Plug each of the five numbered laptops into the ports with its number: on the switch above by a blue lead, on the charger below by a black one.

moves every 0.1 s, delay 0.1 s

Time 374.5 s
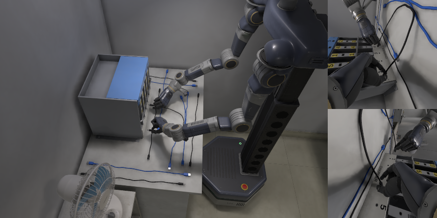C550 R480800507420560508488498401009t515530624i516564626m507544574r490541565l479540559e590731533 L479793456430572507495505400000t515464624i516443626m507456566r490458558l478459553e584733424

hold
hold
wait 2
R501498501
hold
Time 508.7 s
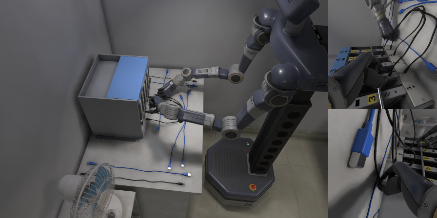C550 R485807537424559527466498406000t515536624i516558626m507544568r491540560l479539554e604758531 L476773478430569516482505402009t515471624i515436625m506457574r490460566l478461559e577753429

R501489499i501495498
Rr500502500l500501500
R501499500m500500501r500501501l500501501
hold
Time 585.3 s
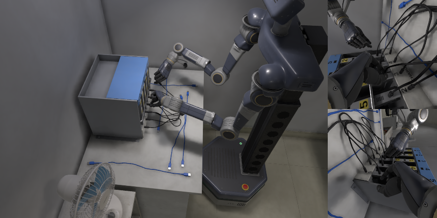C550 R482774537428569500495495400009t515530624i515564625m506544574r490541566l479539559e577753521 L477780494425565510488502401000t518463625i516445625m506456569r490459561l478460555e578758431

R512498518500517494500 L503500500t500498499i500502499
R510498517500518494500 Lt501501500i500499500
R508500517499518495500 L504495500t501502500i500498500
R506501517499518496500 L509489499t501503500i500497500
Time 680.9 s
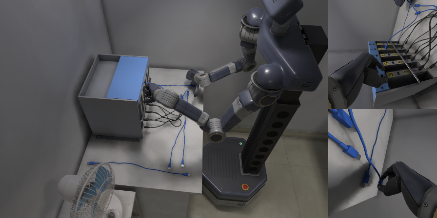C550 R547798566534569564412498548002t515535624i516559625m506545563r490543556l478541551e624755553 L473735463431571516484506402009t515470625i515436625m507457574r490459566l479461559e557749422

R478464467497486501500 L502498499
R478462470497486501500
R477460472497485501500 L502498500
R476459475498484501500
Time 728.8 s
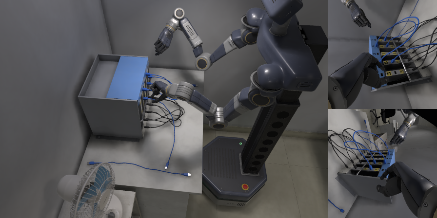C550 R486727548434575496500495400009t516530624i516564625m506543575r490541566l479539560e555738537 L483732459433574495513505401011t516471624i516434626m506457573r490459563l478460557e565752442

R489505510500502503500e504502511 L512526469500483498500r500500502
R487507509500503503500 L512527469500482498500r500500502
R487507508500503504500 L511528469500482498500l501500501
R488506507500503504500 L511530468501483498500
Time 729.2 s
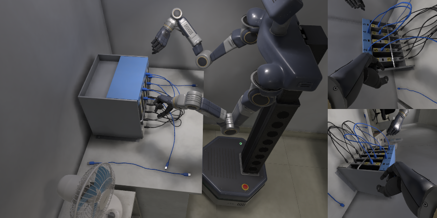C550 R480729553431573498497495400009t516530624i516564625m506543575r490541566l479539560e557738542 L488744444439576477539504408011t516471624i516434626m506457574r490459565l478460558e580758436

R491504505 L511530468501483499500
R494503504500502501500 L510530469500482499500
R497502502 L509531470500482498500
R500500500501500501500 L508531471501483498500
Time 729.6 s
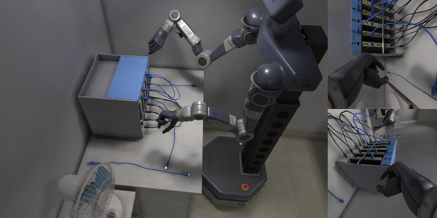C550 R476732556429570501494494400009t516530624i516564625m506543575r490541566l479539560e557738543 L493758429450578463563503422011t516471624i516434626m506457574r490459566l479461559e595760429

L507530472501483498500
L506530472501483498500
L504528475501484499500
L503524478502485499500
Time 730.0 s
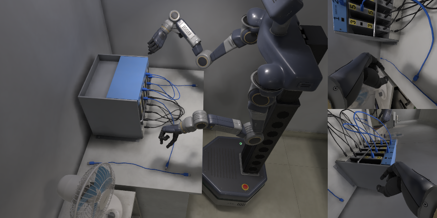C550 R475732556428570501494495400009t516530624i516564625m506543575r490541566l479539560e557738543 L496773415466580451583502444011t516471624i516434626m506457574r490459566l479461559e606760424

L502519483501488499500
L501513488500491500500
L501508493500495500500
hold
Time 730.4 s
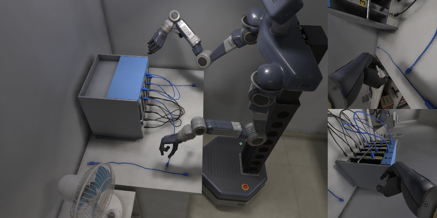C550 R475732556428570501494495400009t516530624i516564625m506543575r490541566l479539560e557738543 L497781408474581448591502458011t516471624i516434626m506457574r490459566l479461559e607760424

L501500499
hold
hold
L501499500
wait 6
R501499499
hold
hold
hold
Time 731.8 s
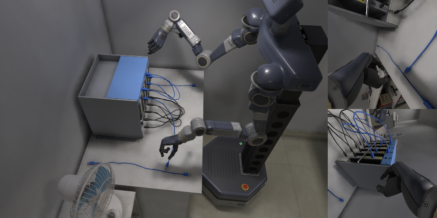C550 R475732556428570501494495400009t516530624i516564625m506543575r490541566l479539560e557738543 L497781408475581448591502459011t516471624i516434626m506457574r490459566l479461559e607760424

L502519503495498502500
L504539506490496504500
L505545508489496505500
L505541508490497505500
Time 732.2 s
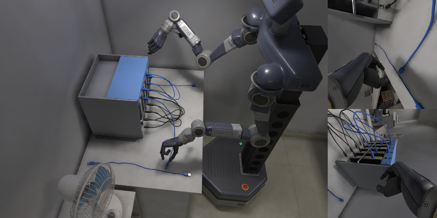C550 R475732556428570501494495400009t516530624i516564625m506543575r490541566l479539560e557739543 L498792409475575439593501463011t516471624i516434626m506457574r490459566l479461559e611759421

L503533506493499503500
L502525503
L501517500
L501511499
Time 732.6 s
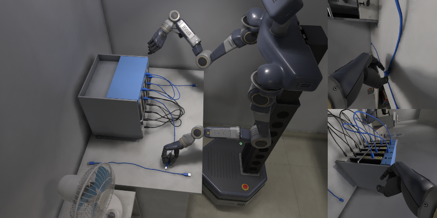C550 R475732556428570501494495400009t516530624i516564625m506543575r490541566l479539560e557738543 L499807411473569433593501464011t516471624i516434626m506457574r490459566l479461559e612759420

hold
hold
hold
Lt501497500i500506499
Lt500496500
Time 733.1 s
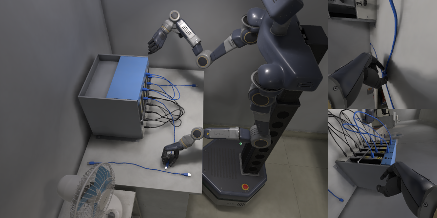C550 R475732556428570501494495400009t516530624i516564625m506543575r490541566l479539560e557738543 L499807411473569433593502464011t514471624i515435626m506457574r490459566l479461559e612759420

hold
L501501499t501495500i501505500
L501501499500499500500t501496500
L502501499t501496500i501505500
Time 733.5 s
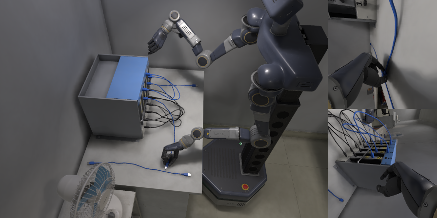C550 R475732556428570501494495400009t516530624i516564625m506543575r490541566l479539560e557738543 L499807411473569433593502464004t514467624i515439626m506457574r490459566l479461559e612759420

Lt501496500i501506500
Lt501500500i501507500
Lt501497499i501506498
Lt501491497i502510496m500500498r500500498l500500498
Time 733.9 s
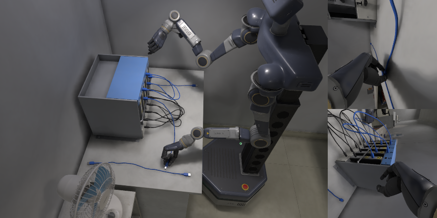C550 R475732556428570501494495400009t516530624i516564625m506543575r490541566l479539560e557738543 L499807411473568432593502465002t515466625i516441627m506457574r490459566l479461559e612759420

Lt502484495i503514494m500500497r500500497
Li503515494m500500497l501500497
Li502516494m500500497r500500497
Li502516494m500500497r500500497l501499498
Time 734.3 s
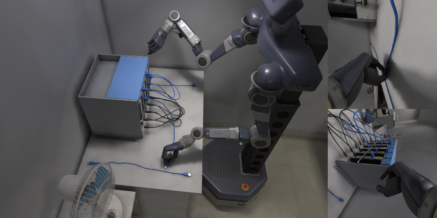C550 R475732556428570501494495400009t516530624i516564625m506543575r490541566l479539560e557738543 L499807411473568432594502465000t515463624i516442626m506457571r490459563l479461557e612759420

L502500499m500500497l500500498
L502497499m500500497r500500497l500500498
L501493499
L501487499t501490497i502511496m500500497r500499497l500499498
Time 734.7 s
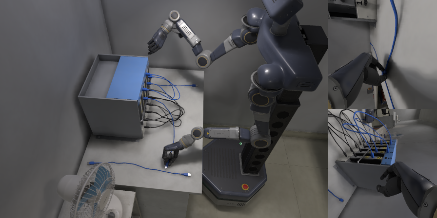C550 R475732556428570501494495400009t516530624i516564625m506543575r490541566l479539560e557739543 L499806411473569432594502465000t515464624i516442626m506456567r490460560l479460554e612759420

R501499500 L501484499t500494498i501508497m500500497l500499498
L501489500m500499498
Li501508498r500499499
Lt501492498i501507498r500499500
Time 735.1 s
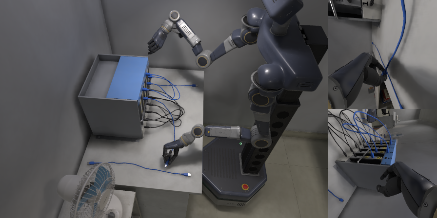C550 R475732556428570501494495400009t516530624i516564625m506543575r490541566l479539560e557738543 L499802411473569432594502465001t514465624i516442626m506456564r490459558l478459552e613758419

hold
hold
hold
L504491505502498498500
L508481510505495494500
